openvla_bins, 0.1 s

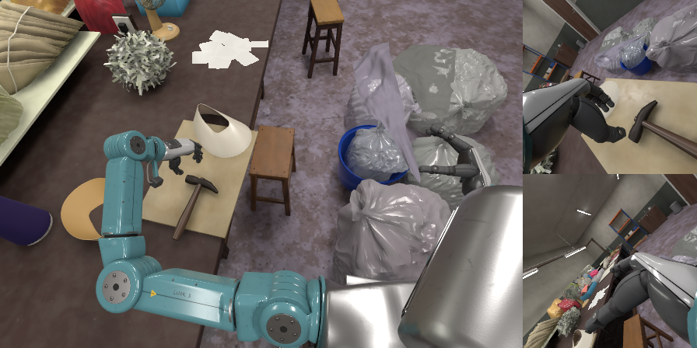R 396 -58 610, -90 -38 21, 44 -82 38, 96, tips 15 -12 123, 21 106 124, 4 106 125. L -217 -27 775, -3 44 90, -71 62 -33, 46, tips 15 -17 125, 21 -78 126, 4 -78 125. Camera 785, -6 -49 -87

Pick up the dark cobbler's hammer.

129 131 140 125 128 128 255 128 128 128 128 128 128 128 128 128 129 132 135 127 128 128 124 128 128 128 128 128 128 128 128 128
